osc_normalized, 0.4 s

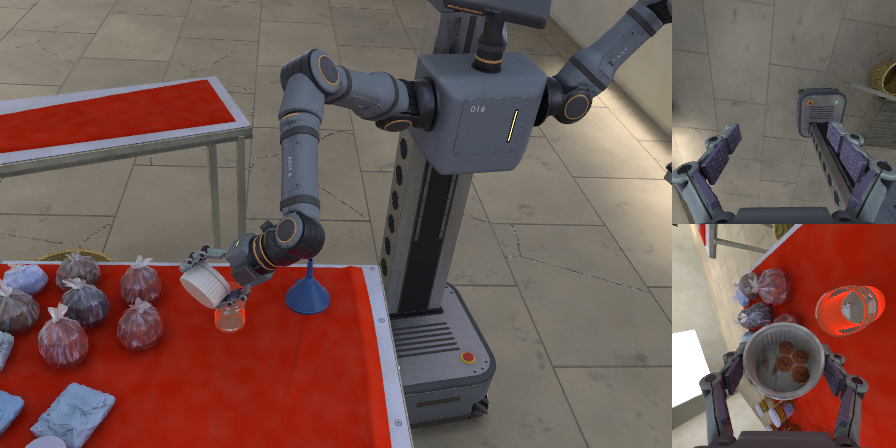R 424 -670 140, -31 -69 -65, 28 59 -76, 83. L 402 337 275, 0 0 -100, 0 -100 0, 106. Camera 1282 -685 928, -77 23 -60, 23 97 8

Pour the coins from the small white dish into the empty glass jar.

[-0.047, 0.064, -0.050, -0.226, -0.276, -0.016, -0.39, 0.000, 0.000, 0.000, 0.000, 0.000, 0.000, -1.00]
